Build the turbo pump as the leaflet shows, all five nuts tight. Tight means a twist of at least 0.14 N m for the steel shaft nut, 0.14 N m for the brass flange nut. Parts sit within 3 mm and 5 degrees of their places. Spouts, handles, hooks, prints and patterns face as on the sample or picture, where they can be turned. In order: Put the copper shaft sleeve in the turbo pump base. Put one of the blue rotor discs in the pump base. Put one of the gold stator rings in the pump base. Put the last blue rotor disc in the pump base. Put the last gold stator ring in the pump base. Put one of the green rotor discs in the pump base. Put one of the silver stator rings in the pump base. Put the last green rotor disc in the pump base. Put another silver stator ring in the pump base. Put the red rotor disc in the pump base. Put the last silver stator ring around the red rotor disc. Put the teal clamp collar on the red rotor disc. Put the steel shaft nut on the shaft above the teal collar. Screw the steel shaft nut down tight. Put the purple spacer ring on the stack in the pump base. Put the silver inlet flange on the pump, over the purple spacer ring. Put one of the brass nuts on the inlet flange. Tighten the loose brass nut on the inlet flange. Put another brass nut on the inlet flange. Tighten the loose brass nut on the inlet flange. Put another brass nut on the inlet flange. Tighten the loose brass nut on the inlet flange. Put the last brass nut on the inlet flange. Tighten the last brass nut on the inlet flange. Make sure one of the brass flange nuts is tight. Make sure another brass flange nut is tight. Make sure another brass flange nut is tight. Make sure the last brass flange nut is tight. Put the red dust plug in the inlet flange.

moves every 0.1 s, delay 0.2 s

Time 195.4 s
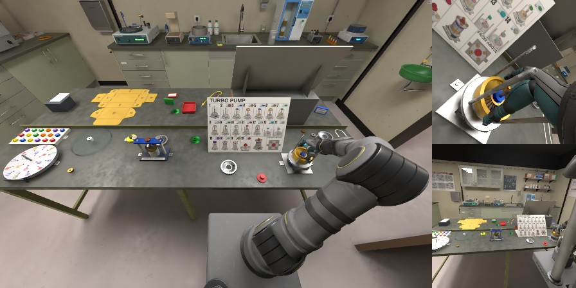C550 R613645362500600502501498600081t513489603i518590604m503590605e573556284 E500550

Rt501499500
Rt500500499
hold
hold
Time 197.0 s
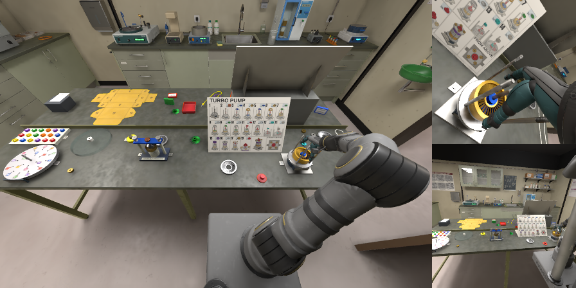C550 R613637362500600502501498600081t513485601i518590604m503594603e570553283 E500550

R500452500
R500468500
R500482500
hold
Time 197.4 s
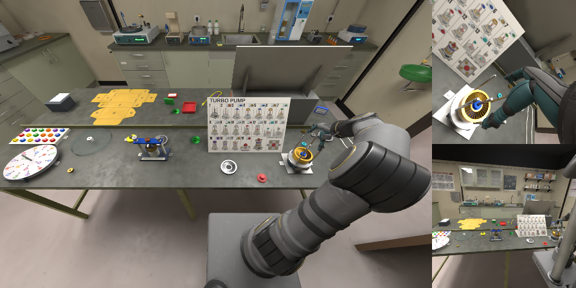C550 R613617362500600502501498600081t513485601i517590604m503594603e563550280 E500550

R500498501
hold
hold
R490498501500498500500t500505503i500493502m500494502
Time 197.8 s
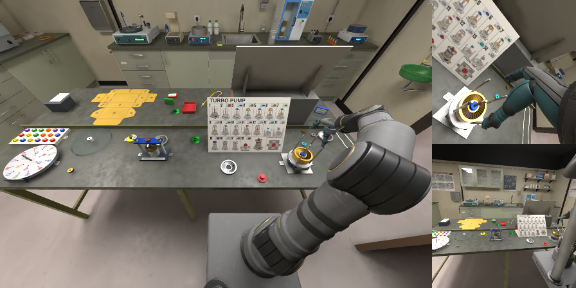C550 R613613361500600502501498600081t513485601i517590604m503594603e562549280 E500550

R477497501500496500500t500511504i500488502m500488502
R459503502501493500500t500512503i500487501m500488502
R446513502501491500500t500510501m500489500
R437520502500489501500i500493499m500488500
R434523502500489501500t500508500i500491500m500488500
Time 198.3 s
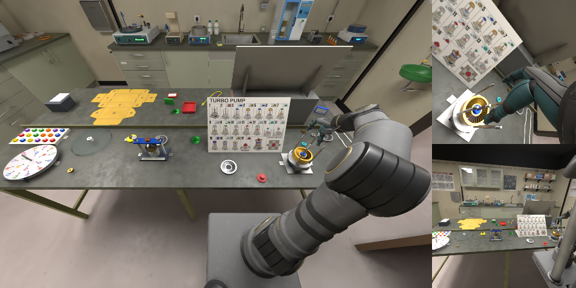C550 R607612362500600502497498600074t513494604i517578606m503584605e559548278 E500550

R433524502500489500500t500512500i500490500m500488500
R434524502500489500500t500513500i500496500m500495500
R433524502500488500500t500510500i500496500m500495500
R434523502500488501500t500504500m500496500
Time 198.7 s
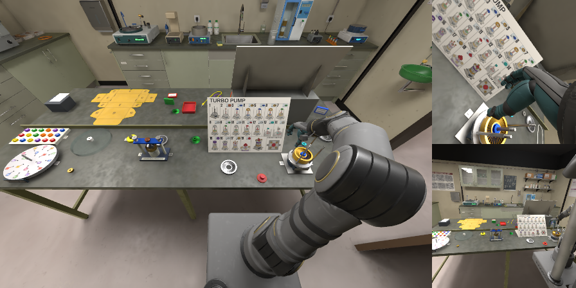C550 R586619362500600503485497599052t513504604i517568606m503570605e552546275 E500550

R434523502500489501500t500499500i500499500m500499500
R433522502500489501500t500505499i500496499m500498499
R433521502500490500500t500501500i501500500m500499500
R432518502500491500500t500505500i500496500m500498500
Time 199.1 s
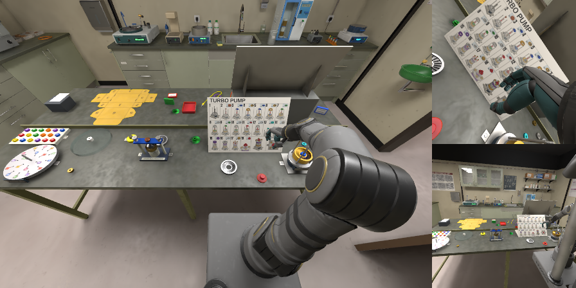C550 R564627363499600503472497596039t513512604i517564606m503565605e547545274 E500550

R432515503501493500500t500500501i500501500m500500501
R431511504501495501500i500501500
R430507505t500499500
R430503507500500501500
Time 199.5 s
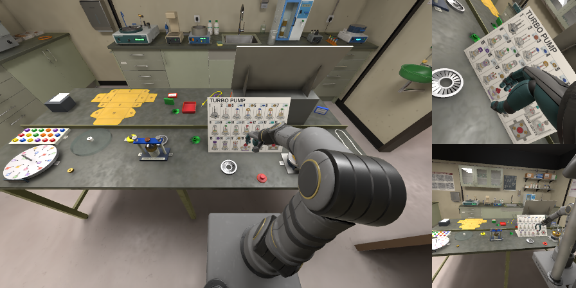C550 R541634364499600503462497592034t513516604i517562605m503564605e545545274 E500550

R431500510500502501500
R433499514501504501500
R435500518501505501500
R436502522501507501500
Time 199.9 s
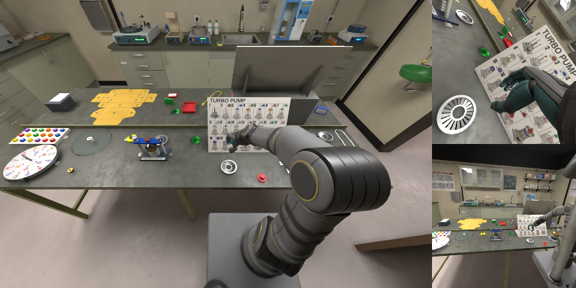C550 R518636365499600503461497592036t513515605i518563605m503564606e543545277 E500550

R438505529501509500500
R442509537501511500500
R448513544501512500500e454527537
R453516550501514500500e455534539
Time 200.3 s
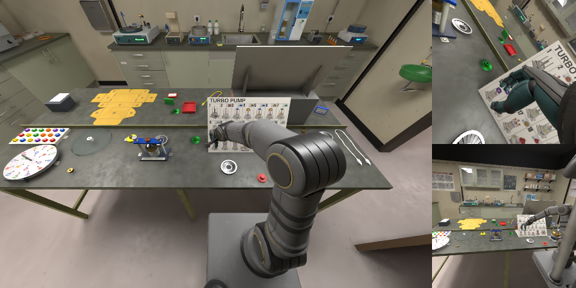C550 R497636372498600504467496594036t513515604i518564605m503564606e535548286 E500550

R458519553501515500500e457542540
R461520555501515501500e459550540
R465522552501514501500
R470524547501512501500
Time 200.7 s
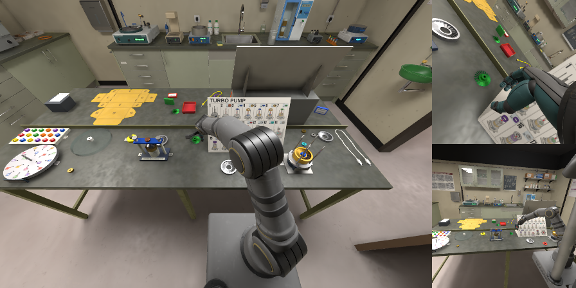C550 R481641388500600504481496598036t513515604i518564605m503564606e520558299 E500550

R478527533501509501500
R488528520
R496522508501503501500
hold
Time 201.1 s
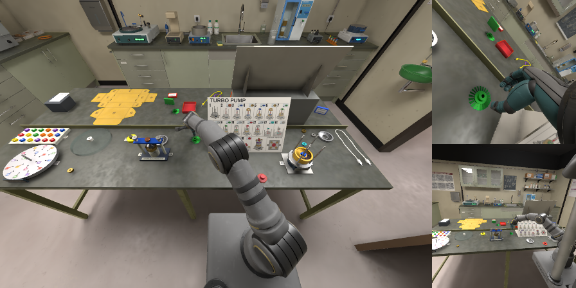C550 R470648403500600505496495600036t513515604i518564605m503564606e510576310 E500550

hold
hold
hold
hold
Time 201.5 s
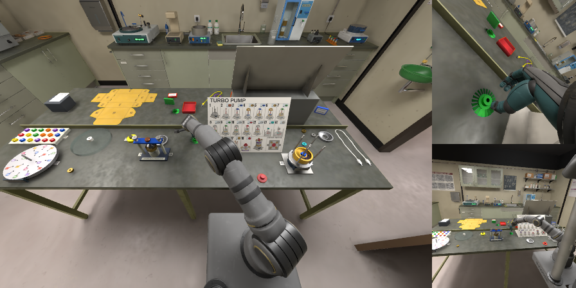C550 R469654405500600506498494600036t513515604i518564605m503564606e507582312 E500550

hold
hold
hold
R502499500
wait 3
R501508500
R501517500
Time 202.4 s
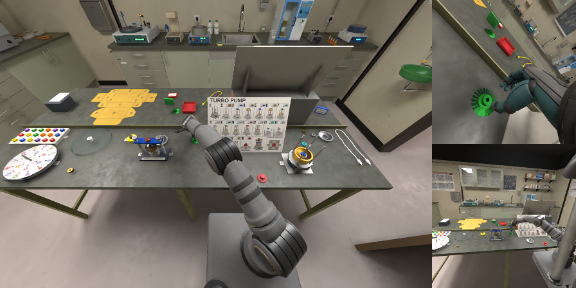C550 R469654405500600506498494600036t513515604i518564605m503564606e507581312 E500550

R501525500
R501526500
R501523500
R501518500499500500500
